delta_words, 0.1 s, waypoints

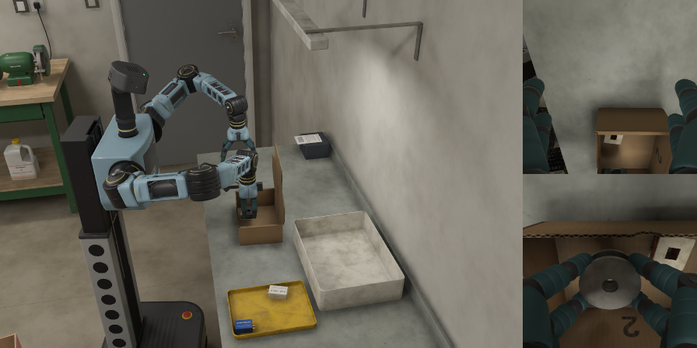R -74 1138 1546, 0 100 -1, -10 1 100, 29, tips 19 -22 129, 19 23 130, -19 22 130, -19 -23 130. L -114 1052 1807, 0 100 0, 100 0 9, 112, tips 19 66 131, 19 -66 131, -19 -66 131, -19 67 131. Base. Camera 1222, -1 53 85, 100 2 0

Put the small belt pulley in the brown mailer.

R down 40 away 3 tipaway 1 ccw 2 close 15t500511497i500479492m500481493r500520492 L near 1 tipaway 0t500500500i500500500m500500500r500500500 B500500500
